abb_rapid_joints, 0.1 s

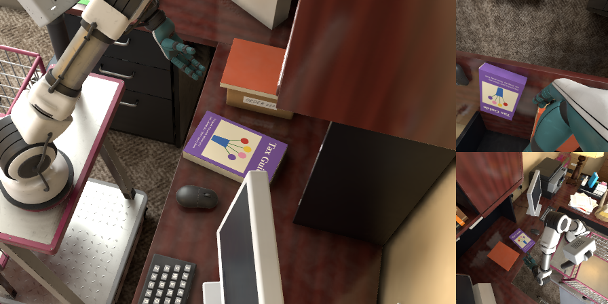R joints -49 43 40 115 -79 86 -16, 556 302 947, 91 -42 3, 8 12 -99, 96, tips 15 -12 123, 21 106 124, 4 106 125, -13 107 122. Camera 808 -644 2157, -7 50 -86, 97 24 6
MoveAbsJ [-48.8,42.6,39.7,114.8,-78.7,85.6,-15.6], vmax, fine, tool0;
g_MoveTo 96.0;
Set_thumb [15.0,-12.1,123.0];
Set_index [21.1,105.7,124.2];
Set_middle [4.0,106.4,125.3];
Set_ring [-12.5,106.7,121.6];

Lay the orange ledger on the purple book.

MoveAbsJ [-51.3,48.1,39.4,110.4,-84.8,85.3,-23.1], vmax, fine, tool0;
Set_thumb [14.9,-12.0,123.1];
Set_index [21.1,105.6,124.3];
Set_middle [3.9,106.3,125.3];
Set_ring [-12.6,106.7,121.6];
